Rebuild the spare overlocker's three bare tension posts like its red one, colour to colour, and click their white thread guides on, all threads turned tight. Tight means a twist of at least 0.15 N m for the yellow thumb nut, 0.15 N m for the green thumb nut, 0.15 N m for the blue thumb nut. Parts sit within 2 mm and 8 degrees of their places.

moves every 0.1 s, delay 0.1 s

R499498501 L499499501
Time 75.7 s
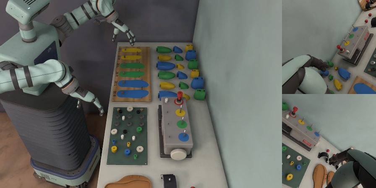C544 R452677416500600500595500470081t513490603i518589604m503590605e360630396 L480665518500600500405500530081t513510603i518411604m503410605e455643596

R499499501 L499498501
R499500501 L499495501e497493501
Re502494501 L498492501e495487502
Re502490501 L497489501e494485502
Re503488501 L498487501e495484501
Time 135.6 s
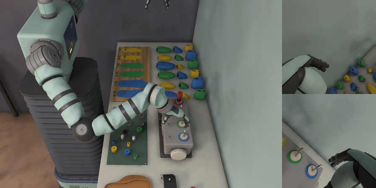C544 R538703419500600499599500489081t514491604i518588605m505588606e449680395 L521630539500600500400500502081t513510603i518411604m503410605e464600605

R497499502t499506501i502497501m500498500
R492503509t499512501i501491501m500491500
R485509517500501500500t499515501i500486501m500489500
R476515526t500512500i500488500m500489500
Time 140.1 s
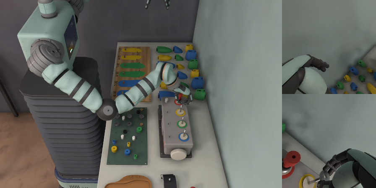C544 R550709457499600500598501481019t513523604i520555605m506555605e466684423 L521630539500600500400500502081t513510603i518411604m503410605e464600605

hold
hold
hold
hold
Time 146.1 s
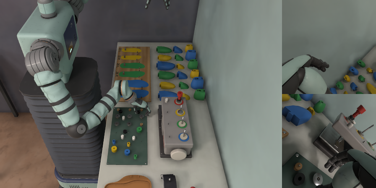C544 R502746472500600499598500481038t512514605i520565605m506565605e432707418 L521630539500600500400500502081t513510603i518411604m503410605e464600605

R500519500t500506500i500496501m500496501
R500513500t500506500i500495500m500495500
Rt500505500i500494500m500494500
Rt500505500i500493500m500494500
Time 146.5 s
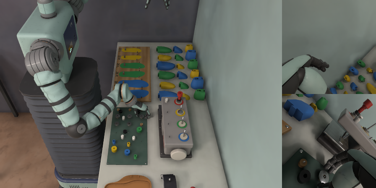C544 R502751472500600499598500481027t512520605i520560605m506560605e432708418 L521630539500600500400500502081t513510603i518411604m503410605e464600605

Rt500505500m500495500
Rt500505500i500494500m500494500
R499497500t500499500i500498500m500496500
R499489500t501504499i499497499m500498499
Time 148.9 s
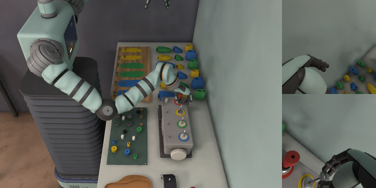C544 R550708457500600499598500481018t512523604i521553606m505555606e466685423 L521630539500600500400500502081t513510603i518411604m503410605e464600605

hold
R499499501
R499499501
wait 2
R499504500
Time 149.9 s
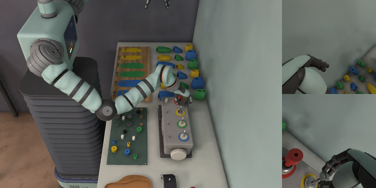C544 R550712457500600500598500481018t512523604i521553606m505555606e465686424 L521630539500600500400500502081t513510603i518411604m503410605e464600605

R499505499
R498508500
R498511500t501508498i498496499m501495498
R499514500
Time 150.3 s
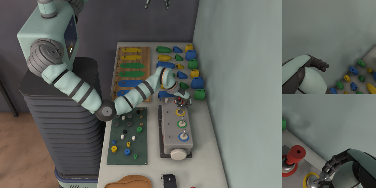C544 R550716457500600499598500481018t512523604i521553606m505555606e464687424 L521630539500600500400500502081t513510603i518411604m503410605e464600605

R499514499
R499512499
R499510500
hold
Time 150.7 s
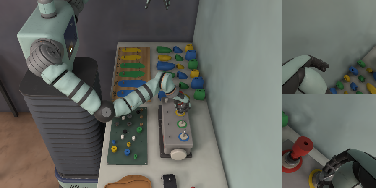C544 R550722457500600499598500481019t512523604i519554606m506554605e463688424 L521630539500600500400500502081t513510603i518411604m503410605e464600605

hold
hold
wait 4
Rt501504499i500498499m500498499
R498499500t500501500i500499500m500499500
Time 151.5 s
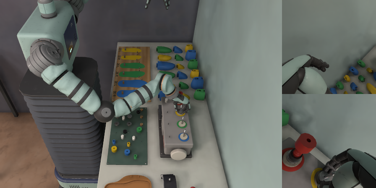C544 R550723457500600499598500481019t512522605i520554606m506554605e463688424 L521630539500600500400500502081t513510603i518411604m503410605e464600605

Rt500499500i500501500m500501500
R499499499t500499500i500502500m500502500
Rt500498500i500503500m500503500
R499498500t500497500i500503500m500504500
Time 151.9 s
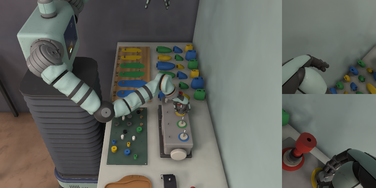C544 R550723457500600500598500481023t512520605i520556606m506556605e463688424 L521630539500600500400500502081t513510603i518411604m503410605e464600605

R499496500t500494500i500507500m500508500e503496498
R499492500t500496500
R499483500m499504500
R498474501m499500500
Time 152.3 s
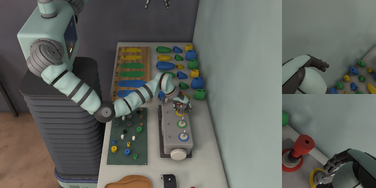C544 R550720457500600500598500481034t512516605i520562606m506564605e464687423 L521630539500600500400500502081t513510603i518411604m503410605e464600605

R493465501500499500500
R486462504500498500500
R471480509500496500500
R457502514500493500500
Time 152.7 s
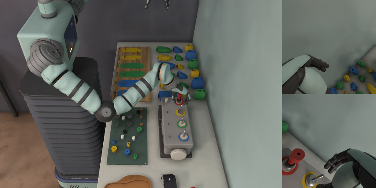C544 R544708459500600500599499484034t512516605i520563606m505563605e463688422 L521630539500600500400500502081t513510603i518411604m503410605e464600605

R451515515500491501500
R450519515500489501500e471520487
R451521516500488501500e471517486
R451522516500488501500
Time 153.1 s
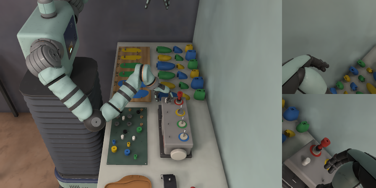C544 R523715466501600499600499500034t512516605i520563606m505562605e450697416 L521630539500600500400500502081t513510603i518411604m503410605e464600605

R452521515500488501500
R452521515500487501500
R451521516501487501500
R451522516501487501500
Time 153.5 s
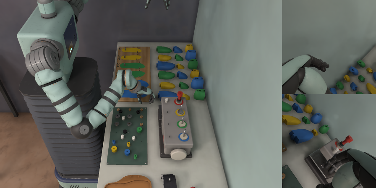C544 R502725473501600499598500519034t512516605i520563606m505562605e436703412 L521630539500600500400500502081t513510603i518411604m503410605e464600605

R452522516500488501500
R453523515500489501500e473505491
R455526514500490500500e474503491
R459528512500492500500
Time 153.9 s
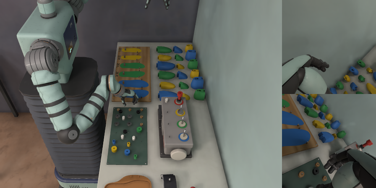C544 R482736480501600499594500535034t512516605i520563606m505562605e423706408 L521630539500600500400500502081t513510603i518411604m503410605e464600605

R471526509501494501500
R484522505
R493513502500499500500
R498503500500499500500
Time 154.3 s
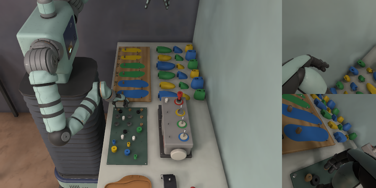C544 R473746482500600499591500541034t512516605i520563606m505562605e417706408 L521630539500600500400500502081t513510603i518411604m503410605e464600605

hold
hold
R499511500t500504500i500496500m500497500
R499522501t500506500i500494500m500495500
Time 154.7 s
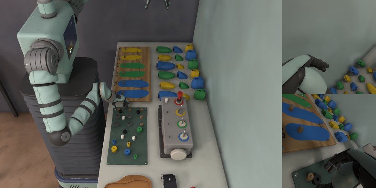C544 R473748482500600500591500541033t512516605i520562606m505562605e416706407 L521630539500600500400500502081t513510603i518411604m503410605e464600605

R499515501i500494500m500495500
R500504500t500505500i500494500m500495500
Rt500505500i500494500m500495500
Rt500505500i500493500m500495500
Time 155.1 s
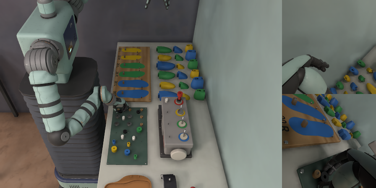C544 R473752482500600500591500541020t512523605i520555606m505556606e416707408 L521630539500600500400500502081t513510603i518411604m503410605e464600605

Rt500505500i500493500m500495500
R499497500t500501500i500496500m500494500
R498487500i500498499m500494500
R501475499t501504499i499495498m500499499e507498498
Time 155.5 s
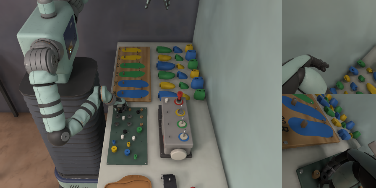C544 R473750482500600500591500541015t512523605i520551606m505550606e416707408 L521630539500600500400500502081t513510603i518411604m503410605e464600605

R514467495500501500500t501510497i499494498m500499498e517495497
R528463490e526492497
R538464487500501500500t501509498e532488496
R543469486m500498499e535485496
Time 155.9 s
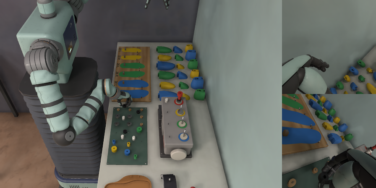C544 R484735479500600500592500540014t512525604i520551606m505551605e426703406 L521630539500600500400500502081t513510603i518411604m503410605e464600605

R545471485500502500500m500497499
R545472485
R545472485500502499500
R544472485
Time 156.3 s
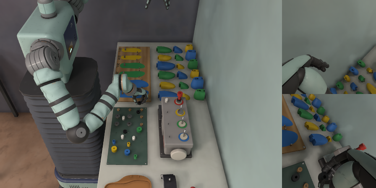C544 R505723472500600500593500538014t512525605i520551606m505551605e441695404 L521630539500600500400500502081t513510603i518411604m503410605e464600605

R545472485499502500500
R546473484
R547476484500502499500
R547480484
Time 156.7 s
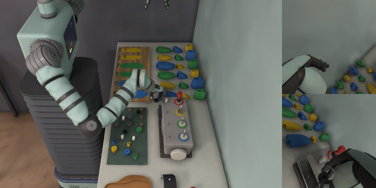C544 R526712465499600499594501535014t512525605i520551606m505551605e454686405 L521630539500600500400500502081t513510603i518411604m503410605e464600605

R548485484500502499500
R547490484
R539496487500501499500
R528500490
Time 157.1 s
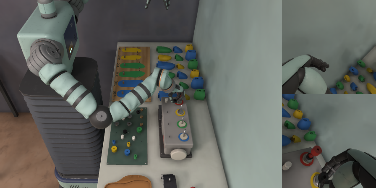C544 R546708458499600500594501533014t512525605i520551606m505551605e464678411 L521630539500600500400500502081t513510603i518411604m503410605e464600605

R514501495
hold
hold
hold
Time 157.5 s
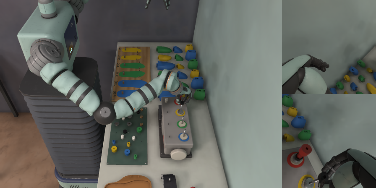C544 R550709457500600500594500533014t512525605i520551606m505551605e466677412 L521630539500600500400500502081t513510603i518411604m503410605e464600605

hold
hold
hold
hold
R499499500
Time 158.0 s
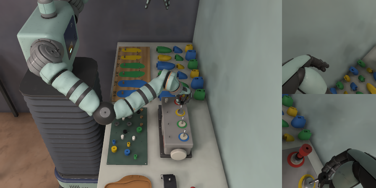C544 R550709457500600500594500533014t512525605i520551606m505551605e466678412 L521630539500600500400500502081t513510603i518411604m503410605e464600605

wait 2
R499501500
R500503500
R499504500
R499504501t503508498
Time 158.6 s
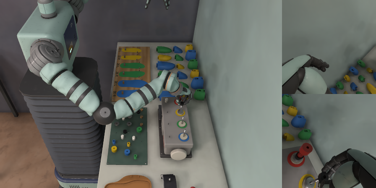C544 R551710457500600500594500533014t512525605i520551606m505551605e465678413 L521630539500600500400500502081t513510603i518411604m503410605e464600605

R499504501
R498505500
R498511500
R499517500
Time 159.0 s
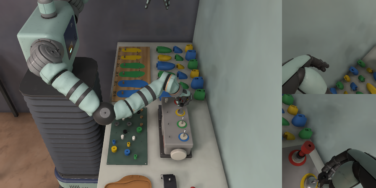C544 R550713457500600500594500533014t513525605i520551606m505550605e465680413 L521630539500600500400500502081t513510603i518411604m503410605e464600605

R499518500
R499514500
R499508500t501508498m500499500
hold
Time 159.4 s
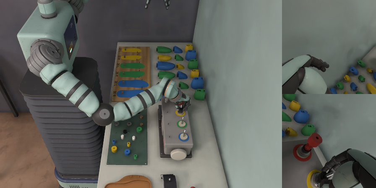C544 R551721457500600500594500533014t513525605i520551606m505550605e464682415 L521630539500600500400500502081t513510603i518411604m503410605e464600605

hold
hold
hold
R499499500t501506499i499495499
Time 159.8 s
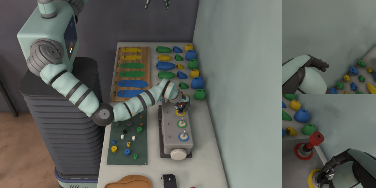C544 R551721457500600500594500533014t513525605i520551606m505551605e464682415 L521630539500600500400500502081t513510603i518411604m503410605e464600605

Rt500502500i500498500m500499500
Rt500499500i500501500m500501500
Rt500499500m500502500
Rt500498500i500502500m500503500
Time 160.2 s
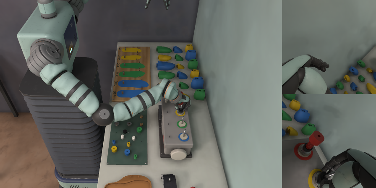C544 R551721457500600500594500533016t512523605i521552606m505551606e464682415 L521630539500600500400500502081t513510603i518411604m503410605e464600605

Rt500498500i500503500m500503500
R499496500t500495500i500507500m500506500
R499492500i499507499m500506500
R498484500t500498499
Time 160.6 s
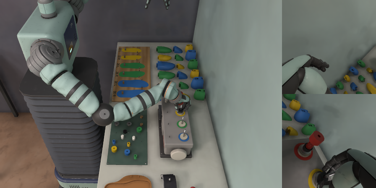C544 R551721457500600500594500533024t512520605i521557606m505556605e464682414 L521630539500600500400500502081t513510603i518411604m503410605e464600605

R497475499500501500500i500502499
R489468496500503500500
R479467491500504500500
R466485484500506500500
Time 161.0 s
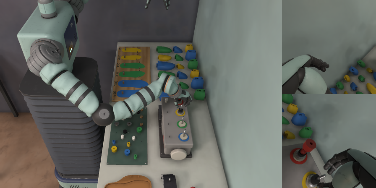C544 R548710456500600500595500530028t512519604i520560605m505560606e463679409 L521630539500600500400500502081t513510603i518411604m503410605e464600605

R457506480500508501500
R454518479500509501500
R454523479500510500500
R455525479500511500500
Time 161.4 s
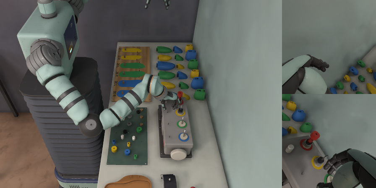C544 R530713447501600499598499518028t512519604i520560605m505560606e446685397 L521630539500600500400500502081t513510603i518411604m503410605e464600605

R456525480500512501500
R455525480500512501500
R455524480500512501500e454512490
R456525480500511501500
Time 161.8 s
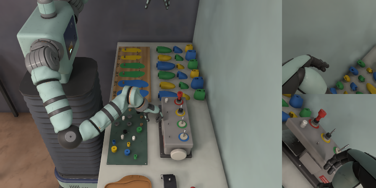C544 R510724438501600500600499501028t512519604i520560605m505560606e426690391 L521630539500600500400500502081t513510603i518411604m503410605e464600605

R457526480500510500500
R459529482500509500500
R463531484499508501500
R474528489499506501500
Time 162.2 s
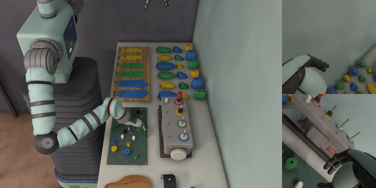C544 R492737430500600500599500486028t512519604i520560605m505560606e406692389 L520630539500600500400500502081t513510603i518411604m503410605e464600605

R486523494500503500500
R494513498
R498503500
hold
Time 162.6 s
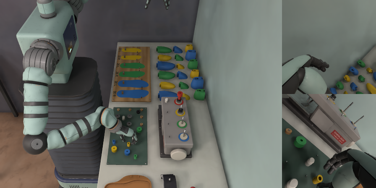C544 R486745427500600500598500482028t512519604i520560605m505560606e402693390 L521630539500600500400500502081t513510603i518411604m503410605e464600605

hold
hold
hold
R500508500t500504500i500496500m500494499
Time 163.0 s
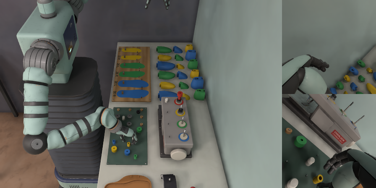C544 R486745427500600500598500482028t512519604i520560605m505560606e402693390 L521630539500600500400500502081t513510603i518411604m503410605e464600605

R500516500500501500500
R499511501t500504500i500495500m500495500
R499503501t500504500i500495500m500496500
Ri500495500m500496500
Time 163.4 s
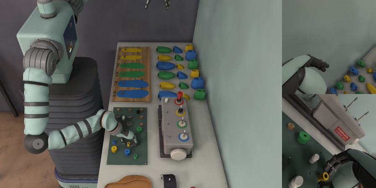C544 R486750427500600500598500481018t512523604i520555605m505554605e401695392 L521630539500600500400500502081t513510603i518411604m503410605e464600605

Rt500503500i500495500m500495500
Rt500503500i500495500m500495500
R499496500t500504500i500495500m500495500
R499488500i499495500m500495500
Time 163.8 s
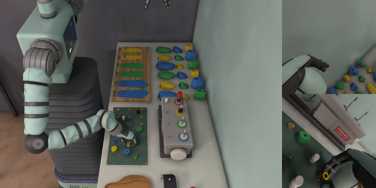C544 R486750427500600500598500481010t512526604i521549605m505548605e401695391 L521630539500600500400500502081t513510603i518411604m503410605e464600605

R501478501t500499500i499498500m500495500e505493493
R510468506t501503499i499498499m500499499
R520463511t501507498
R529464515
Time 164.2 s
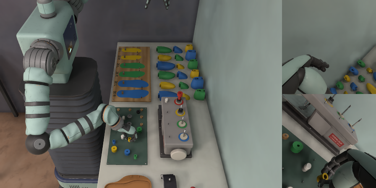C544 R491738429500600500598500481008t513526604i520548605m505546605e407694390 L520630539500600500400500502081t513510603i518411604m503410605e464600605

R535467517i500497499m500498499
R536469518m500497499
R537470519t500505499i499496499m500496499
R537471519
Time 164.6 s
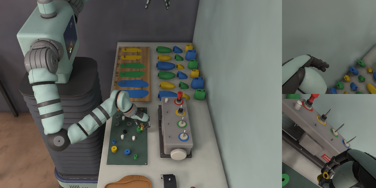C544 R507724437500600500598500481007t513527604i521548605m506547605e427696396 L521630539500600500400500502081t513510603i518411604m503410605e464600605

R537471519
R537472519e545490518
R538473519
R540476519
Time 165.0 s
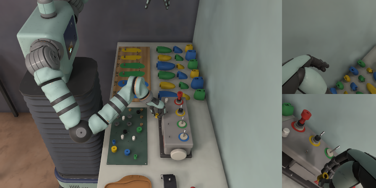C544 R525713445499600500598501481007t513527604i520548605m506546605e447692405 L521630539500600500400500502081t513510603i518411604m503410605e464600605

R541480520
R541485521
R540490520
R533496516
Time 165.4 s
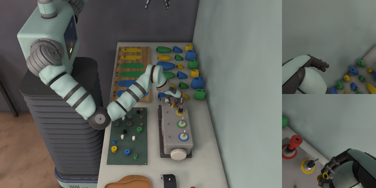C544 R544707454499600500598501481007t513527604i520548605m506546605e463685417 L521630539500600500400500502081t513510603i518411604m503410605e464600605

R523500511
R511500505
hold
R498499500
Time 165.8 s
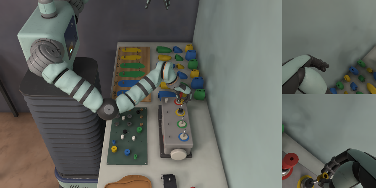C544 R550707457499600500598500481007t513527604i520548605m506546605e467682421 L521630539500600500400500502081t513510603i518411604m503410605e464600605

hold
hold
R499502499
R500504498
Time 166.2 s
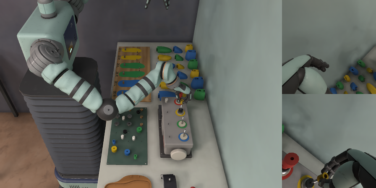C544 R550707457500600500598500481007t513527604i520548605m506546605e467682421 L521630539500600500400500502081t513510603i518411604m503410605e464600605

R500504499
R499504499
R498504500
R498505500
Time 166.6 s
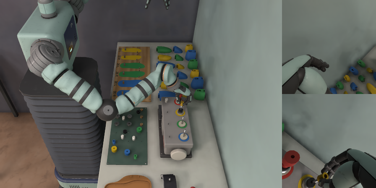C544 R551710457500600500598500481007t513527604i520548605m506546605e466683421 L521630539500600500400500502081t513510603i518411604m503410605e464600605

R499509500
R499512500
R499512500
R499510500
